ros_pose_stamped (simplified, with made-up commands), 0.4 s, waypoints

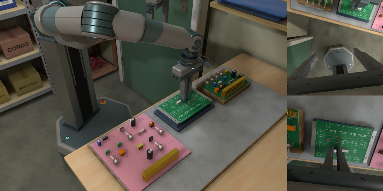R 662 -137 65, 0 0 -100, -37 -93 0, 11. L 470 -2 265, 0 0 -100, 0 -100 0, 128. Base. Camera 910 -939 753, -38 67 -64, 88 47 -2
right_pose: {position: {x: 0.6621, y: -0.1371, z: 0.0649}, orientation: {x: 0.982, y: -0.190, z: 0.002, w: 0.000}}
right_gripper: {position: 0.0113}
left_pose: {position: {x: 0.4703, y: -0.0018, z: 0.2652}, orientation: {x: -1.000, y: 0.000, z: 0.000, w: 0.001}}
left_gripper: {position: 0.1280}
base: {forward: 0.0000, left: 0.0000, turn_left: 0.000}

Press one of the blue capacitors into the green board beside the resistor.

right_pose: {position: {x: 0.6616, y: -0.1373, z: 0.0503}, orientation: {x: 0.982, y: -0.189, z: -0.001, w: 0.000}}
right_gripper: {position: 0.0003}
left_pose: {position: {x: 0.4714, y: -0.0018, z: 0.2647}, orientation: {x: -1.000, y: 0.000, z: 0.001, w: 0.001}}
base: {forward: -0.0003, left: 0.0000, turn_left: 0.000}
